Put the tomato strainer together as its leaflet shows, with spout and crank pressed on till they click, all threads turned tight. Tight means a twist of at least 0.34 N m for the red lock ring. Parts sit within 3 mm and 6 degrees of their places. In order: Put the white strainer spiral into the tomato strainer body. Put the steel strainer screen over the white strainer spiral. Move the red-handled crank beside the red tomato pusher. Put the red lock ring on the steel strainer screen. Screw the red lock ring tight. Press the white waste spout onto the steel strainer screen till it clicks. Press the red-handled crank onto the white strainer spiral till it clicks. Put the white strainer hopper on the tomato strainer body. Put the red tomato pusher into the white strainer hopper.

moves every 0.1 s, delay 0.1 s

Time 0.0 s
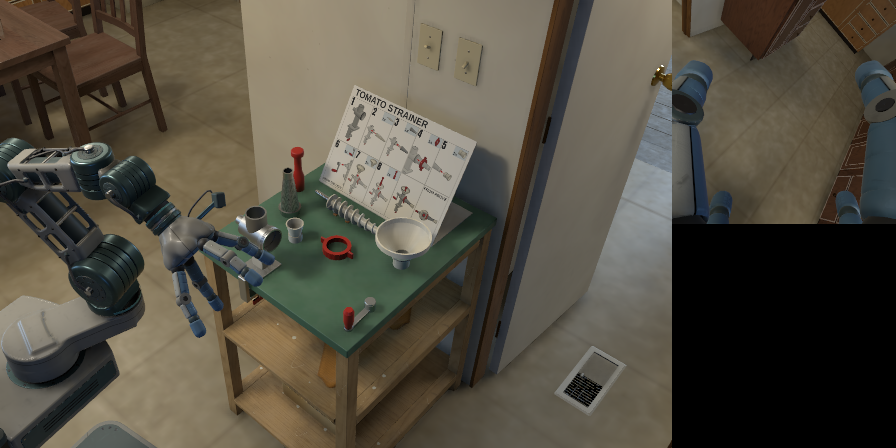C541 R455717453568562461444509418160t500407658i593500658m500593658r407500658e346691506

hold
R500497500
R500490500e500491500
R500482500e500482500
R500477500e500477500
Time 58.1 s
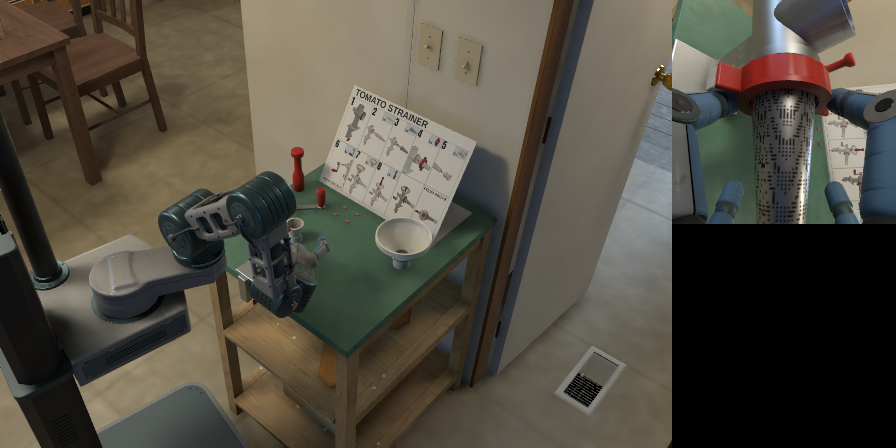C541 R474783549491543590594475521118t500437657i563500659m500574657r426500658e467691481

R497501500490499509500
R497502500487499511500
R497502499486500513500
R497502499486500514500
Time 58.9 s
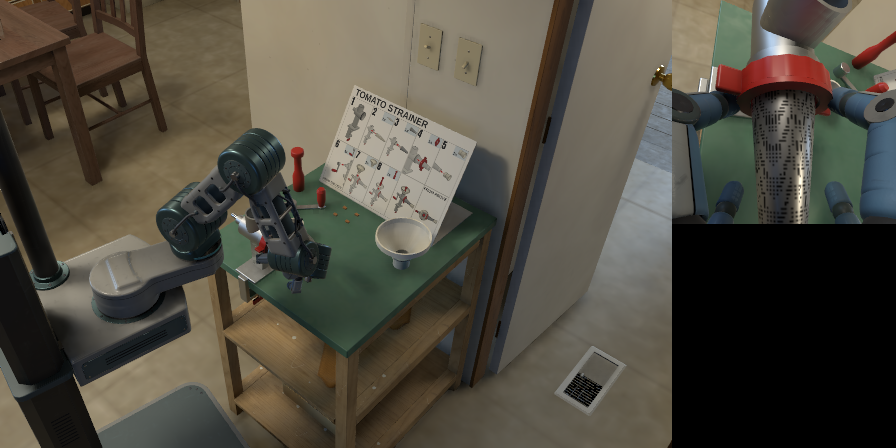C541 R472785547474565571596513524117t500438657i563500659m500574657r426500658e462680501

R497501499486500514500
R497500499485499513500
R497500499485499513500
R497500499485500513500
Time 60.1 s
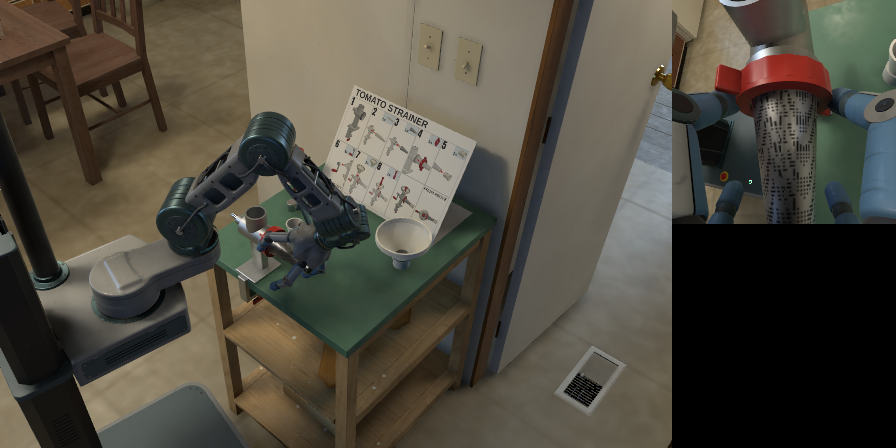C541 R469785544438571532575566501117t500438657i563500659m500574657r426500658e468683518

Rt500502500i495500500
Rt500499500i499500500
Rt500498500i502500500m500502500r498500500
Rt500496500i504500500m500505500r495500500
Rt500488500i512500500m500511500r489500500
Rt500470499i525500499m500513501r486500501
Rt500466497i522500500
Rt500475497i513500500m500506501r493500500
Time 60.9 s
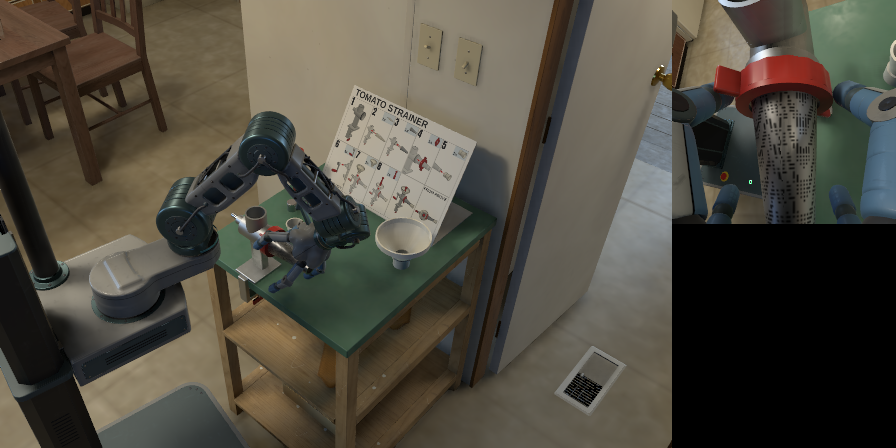C541 R468785544438571532576566501142t500423658i575500659m500584658r417500658e468683518

Rt500495500i509500499m500506499r494500499
R502497499t500505502i505500499m500505499
R509489495t500507502
R515481492t500504501
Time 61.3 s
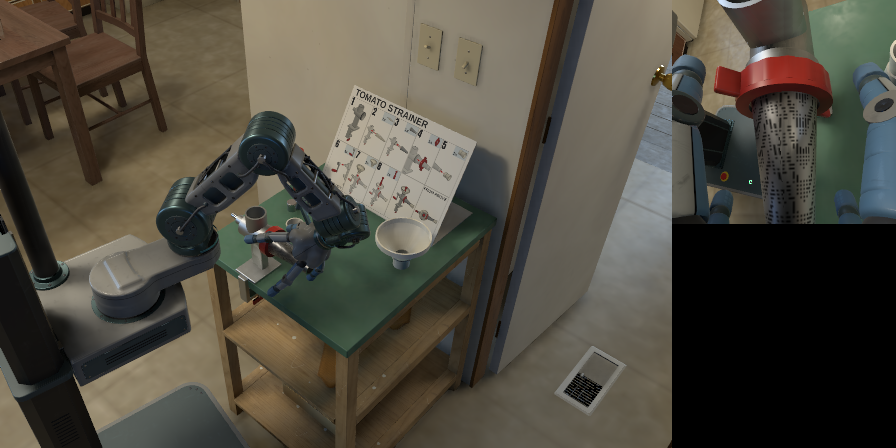C541 R469785544438572531576565501160t500403656i592500658m500592658r408500658e467683518

R516477493500501499500
R509476499501502496500
R494478509502504492500
R479480519503506488500
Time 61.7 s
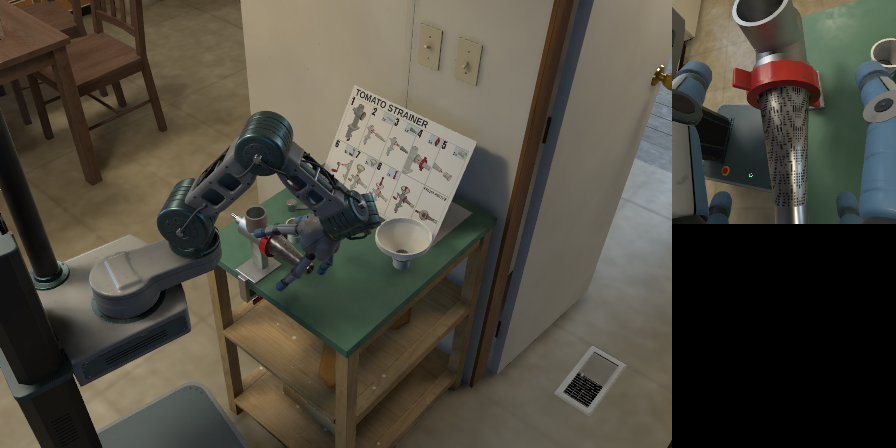C541 R474776542440573532578563500160t500407657i593500658m500594657r406500657e465681516

R470480527503508485500
R467479529503508483500
R468480528503507484500
R474484525503506487500e435489526
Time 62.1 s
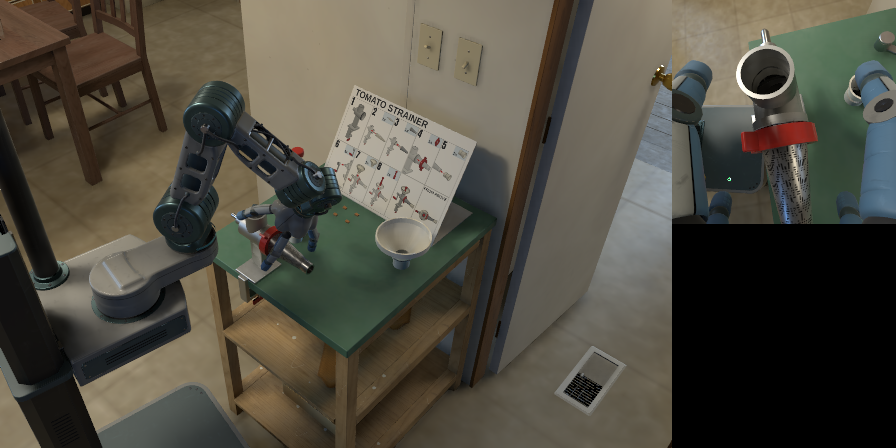C541 R464767552461582541589545493160t500407657i593500658m500594657r407500657e439668523

R489492521502504492500e462496521
R501496519500502496500e489499512
R512492519498499501500e506501506
R517487522496497503500
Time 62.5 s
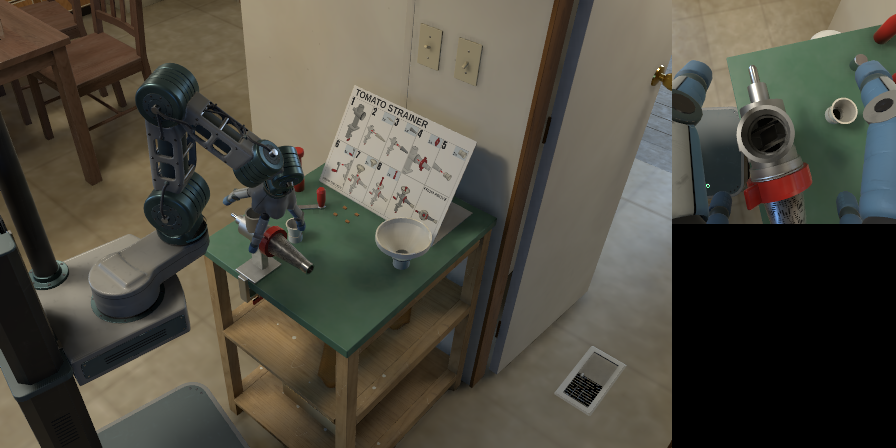C541 R458763562476586545594533488160t500407657i593500658m500594657r406500657e421665531

R520487526495496505500
R522491528494495505500
R523500529494495505500
R522509529495495505500r502500501
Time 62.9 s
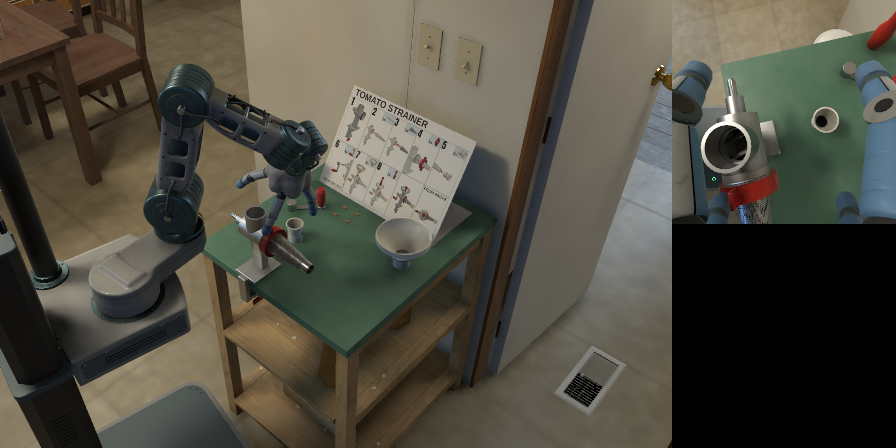C541 R466758572468587536592538490160t500407657i593500658m500594657r405500657e431667534

R519519526496496505500
R516527521496496505500r503500501
R510532515496496505500
R505535509496496504500r504500501
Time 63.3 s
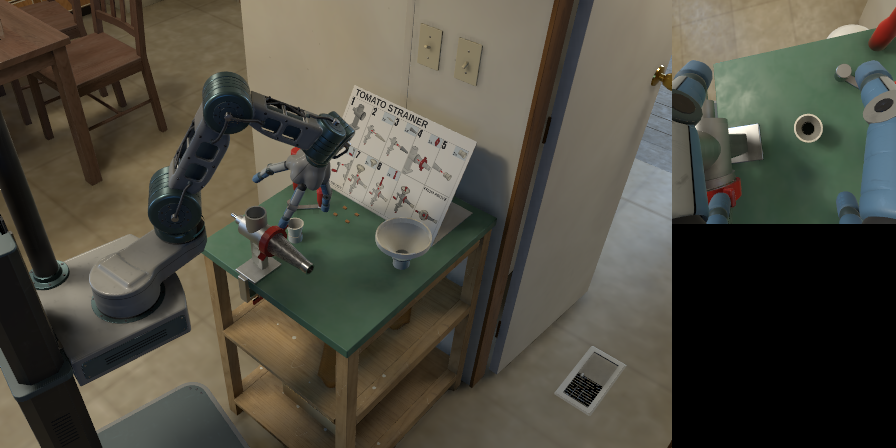C541 R474765583458587526589545493160t500407657i593500658m500594657r405500657e449675541

R500531503497497503500r503500501
R497523499498498503500
R498512498
Rr501500501
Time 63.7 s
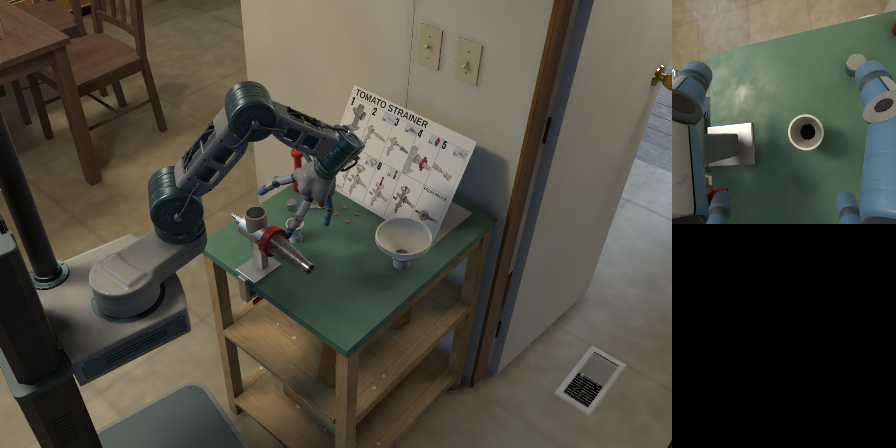C541 R474778585452585519586550495160t500407657i593500658m500594657r408500658e457683545

R500500500500500499500
Rr499500500
hold
R501497500r499500500
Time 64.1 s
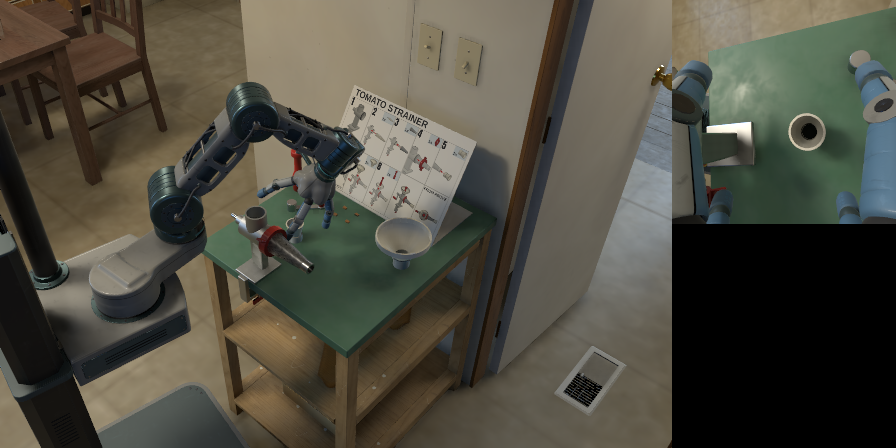C541 R474779585452586519587550495160t500407657i593500658m500594657r408500658e458683546

R504489503502501498500
R506477504503503497500r499500499
R502462498505504495500
R495454488506505494500
